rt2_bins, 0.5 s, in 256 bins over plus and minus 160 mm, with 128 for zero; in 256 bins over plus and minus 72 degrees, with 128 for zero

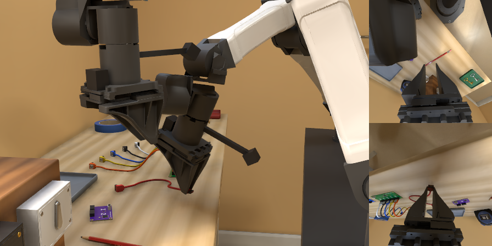R 382 73 32, 38 -10 -92, 26 97 0, 13. L 406 216 170, 0 -5 -100, -85 52 -2, 26. Camera 173 791 322, 28 -94 -21, -96 -29 0

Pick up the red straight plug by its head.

0 122 127 127 128 128 120 245 135 125 125 128 128 135 168
